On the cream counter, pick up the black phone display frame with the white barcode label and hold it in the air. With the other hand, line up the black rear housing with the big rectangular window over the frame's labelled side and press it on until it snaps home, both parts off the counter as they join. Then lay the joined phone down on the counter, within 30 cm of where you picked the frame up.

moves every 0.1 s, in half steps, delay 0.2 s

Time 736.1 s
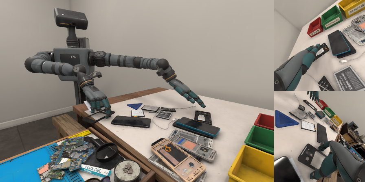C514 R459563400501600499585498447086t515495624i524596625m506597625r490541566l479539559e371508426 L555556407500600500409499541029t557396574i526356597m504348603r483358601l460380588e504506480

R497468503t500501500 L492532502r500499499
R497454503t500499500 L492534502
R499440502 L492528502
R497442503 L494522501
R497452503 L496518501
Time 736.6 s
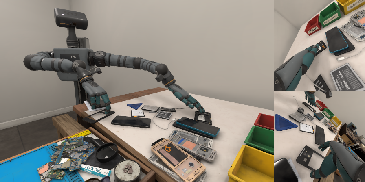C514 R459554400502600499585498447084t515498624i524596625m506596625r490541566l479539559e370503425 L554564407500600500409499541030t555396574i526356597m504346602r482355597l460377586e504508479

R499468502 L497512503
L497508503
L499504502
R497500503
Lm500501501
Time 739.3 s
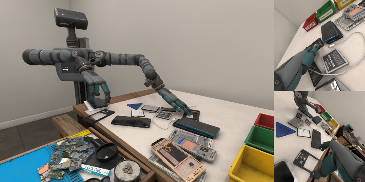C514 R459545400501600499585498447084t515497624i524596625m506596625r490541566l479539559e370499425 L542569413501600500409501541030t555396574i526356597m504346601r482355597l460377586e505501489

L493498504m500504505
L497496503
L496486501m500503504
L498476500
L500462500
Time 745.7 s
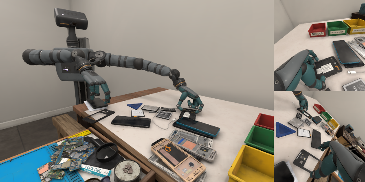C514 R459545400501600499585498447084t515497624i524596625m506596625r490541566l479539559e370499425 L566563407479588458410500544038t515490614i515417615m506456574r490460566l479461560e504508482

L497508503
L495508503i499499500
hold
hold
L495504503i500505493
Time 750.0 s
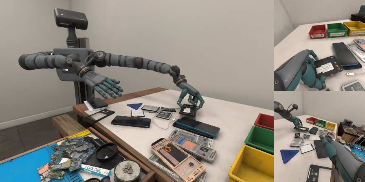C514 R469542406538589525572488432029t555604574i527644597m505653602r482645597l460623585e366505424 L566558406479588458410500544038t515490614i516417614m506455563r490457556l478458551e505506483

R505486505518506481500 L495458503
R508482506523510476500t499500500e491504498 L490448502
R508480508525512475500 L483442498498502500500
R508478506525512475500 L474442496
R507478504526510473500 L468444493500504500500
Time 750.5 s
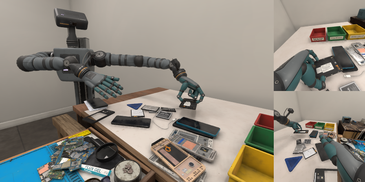C514 R472537407555576536565489425029t555604574i527644597m505653602r482645597l460623585e363507423 L564547406479588458410500544038t515490614i516417614m506455563r490457556l478458551e505503486

R505478503525510475500e492510500 L463442492
R502476501525512475500e496508499 L458442490500504500500
R500474500527510475500e494520501 L456442490500506500500
R498478499527510475500e494520501 L454444489500506500500
R497478495527510475500e494508499 L452446489498506500500
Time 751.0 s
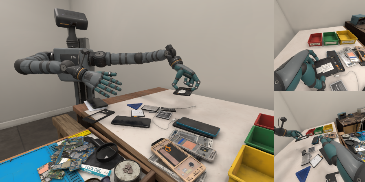C514 R474530407574549546555495417030t555604574i527644597m505653602r482645597l460623585e360512423 L554531403478588459412500547038t515490614i516417614m506455563r490457556l478458551e505499490

R495476495527510477500e496512501 L450448488498506500500
R492474494527510477500e493522504 L445452485500508500500t502483497i501517496
R490474494527510475500 L440458484500508500500
R487476491527510475500 L438462482500508500500
R486476491527508475500 L436466483500508500500
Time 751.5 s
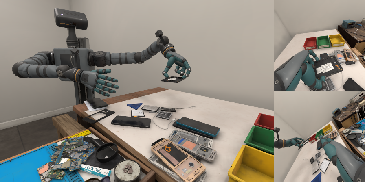C514 R474522404587518547546506412030t555604574i527644597m505653602r482645597l460623585e356516423 L540518398475588460415500553038t516490614i515417614m506455563r490457556l478458551e505498489

R485478489527508477500 L436470481498508500500
R483476488525508477500e493516504 L434474481498508500500
R481478488525508475500 L432474482500508500500
R478480487527508475500e495540514 L432476482500508500500
R476480485527510475500e499554521 L433478479500508500500e496506468
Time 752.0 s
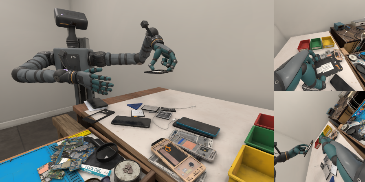C514 R470515400591486540542519411030t555604574i527644597m505653602r482645597l460623585e353522424 L523510393473588462419500559038t516490614i515417614m506455563r490457556l478458551e505500484

R473480484527510475500e501550522 L432482482500510500500
R471482484527508475500e501542520 L432482482500510500500
R471484482526506473500e503536520 L431484480500508500500
R468486479526508473500e503534520 L431484478498508500500
R466486479525508475500e503530520 L429486480500508500500
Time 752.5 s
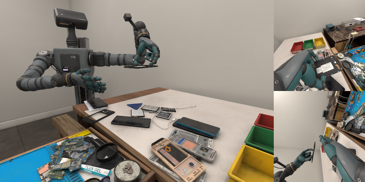C514 R463510393586456525542532415030t555604574i527644597m505653602r482645597l460623585e353536430 L504505386470588464424501565038t516490614i515417614m506455563r490457556l478458551e503502475

R465486482524508473500e503528520 L430486482500508500500
R462490478526508473500 L431486480500510500500
R460490479526508473500 L431486480500510500500
R458494479524508472500e491510506 L429488480500508500500
R458496479524508472500 L429488480498508500500
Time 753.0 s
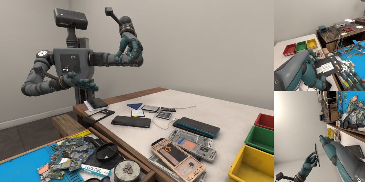C514 R454507385575434507544541420030t555604574i527644597m505653602r482645597l460623585e352543435 L487502381467588466429501570038t516490614i515417614m506455563r490457556l478458551e501503466

R454496478522508472500 L429488480498508500500
R454498478522508472500 L431490480500508500500
R452502479522508472500 L431490480500508500500
R449506477522508470500 L431492480500508500500
R447508478522510470500 L429496480500510500500
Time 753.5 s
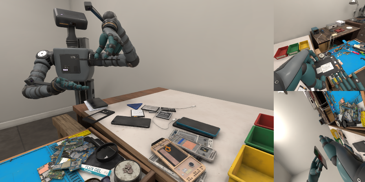C514 R439506376552416483551546427030t555604574i527644597m505653602r482645597l460623585e349548439 L466499374465588469435501576038t516490614i515417614m506455563r490457556l478458551e493502451

R448508482522508472500 L429500480500510500500
R457506486517506477500 L432506482498508500500
R469504489510506483500 L432512482498506500500t500483497
R485500496506504490500 L438522482500506498500
L445528485500508500500e476508479
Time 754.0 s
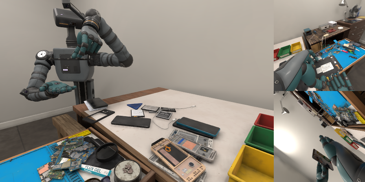C514 R427508370531411465556546431030t555604574i527644597m505653602r482645597l460623585e348552443 L449500368463588471441501581038t516490614i515417614m506455563r490457556l478458551e485501443

R499498504 L454532489498506500500e485512487
L463534492498504500500e487518491
L476534495e495518497
L490534500
L499528502
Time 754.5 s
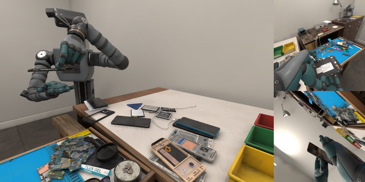C514 R426508370528411464556546432030t555604574i527644597m505653602r482645597l460623585e349553444 L435510364461588473445502584038t516490614i515417614m506455563r490457556l478458551e480505438

L499520502
L499508502
L499502502
hold
hold
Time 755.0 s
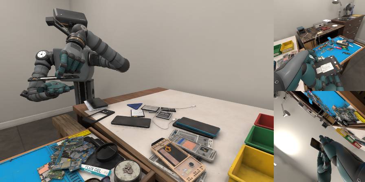C514 R426508370528411464556546432030t555604574i527644597m505653602r482645597l460623585e349553444 L436514364461588473445502584038t516490614i515417614m506455563r490457556l478458551e481508439

hold
hold
L500498502
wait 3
L497506503500502500500
L497514503
L496520501500502500500
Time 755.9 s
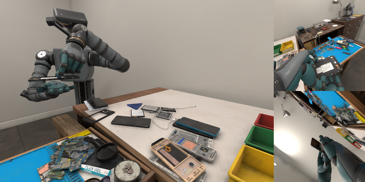C514 R426508370528411464556546432030t555604574i527644597m505653602r482645597l460623585e349553444 L436515364461588473446502584038t516490614i515417614m506455563r490457556l478458551e481509439

L496522501500502500500
L497520503500502500500
L497514503500502500500
L497508503
L499504502
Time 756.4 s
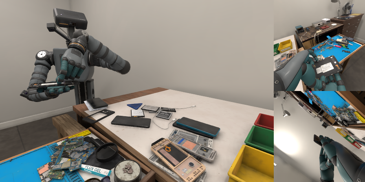C514 R426508370528411464556546432030t555604574i527644597m505653602r482645597l460623585e349553444 L435520364460588474447501585038t516490614i515417614m506455563r490457556l478458551e482512441

L499502502
Rt499500500
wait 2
Rt501500501 Lt500491499i501509499
Rl501500500 Lt499500500i500501500
Rr500499501 Lt500501502i500499502
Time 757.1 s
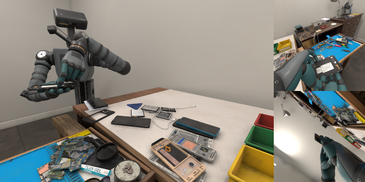C514 R426509370528411463556546432029t554604574i527644597m505653602r482645597l460623585e349553444 L435521364460588474448501585038t516490614i515417614m506455563r490457556l478458551e482512441

Rt501500500 Li500498503
Rl500499501 Lt500503504i500497504
Rt502499500 Lt500502503
Li500499502
Rt499500500 Lt499500502
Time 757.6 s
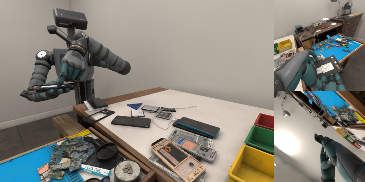C514 R426509370529411463556546432030t557604574i527644597m505653602r482645597l460623585e349553444 L435521364460588474448501585041t516491617i515415617m506455563r490457556l478458551e482512441

Lt499500501i500500501
Rt498501500
hold
Rl500499501
Li500501500
